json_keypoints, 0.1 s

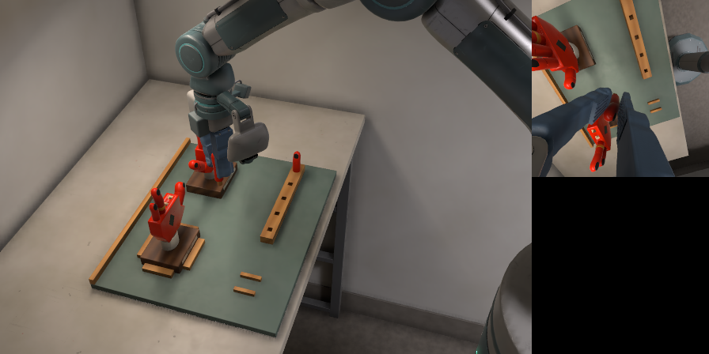R 676 -102 172, -3 0 -100, -87 49 3, 15. Camera 213 618 902, 35 -66 -66, -90 -44 -3
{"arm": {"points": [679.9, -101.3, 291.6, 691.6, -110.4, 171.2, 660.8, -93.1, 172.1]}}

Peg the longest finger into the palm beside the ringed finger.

{"arm": {"points": [714.0, -60.3, 311.2, 719.9, -62.2, 190.9, 699.8, -59.1, 191.6]}}
